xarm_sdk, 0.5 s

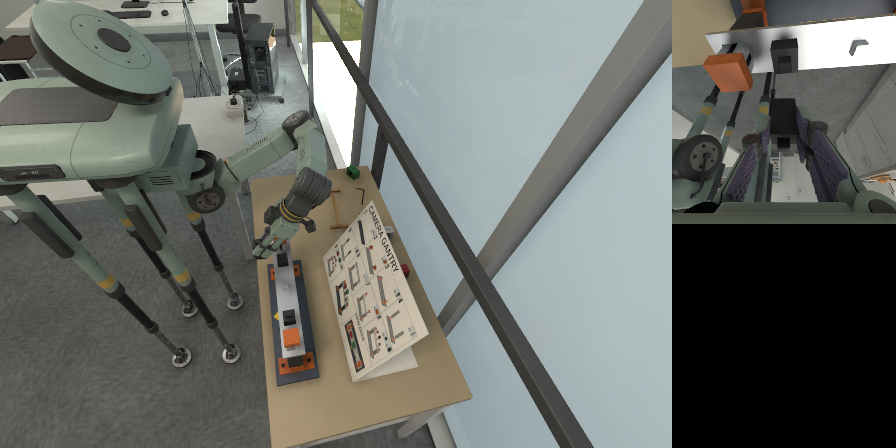R 414 -249 253, -55 2 -84, -3 -100 -1, 29. Base. Camera 510 -777 939, 12 64 -76, 99 -14 4
arm.set_servo_cartesian([414.5, -249.3, 253.2, -179.4, 33.3, -1.3])
arm.set_gripper_position(205)
base.move(0.0, 0.0, 0.0)

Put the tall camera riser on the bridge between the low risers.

arm.set_servo_cartesian([473.0, -338.3, 231.7, -179.7, 33.8, 3.9])
arm.set_gripper_position(137)
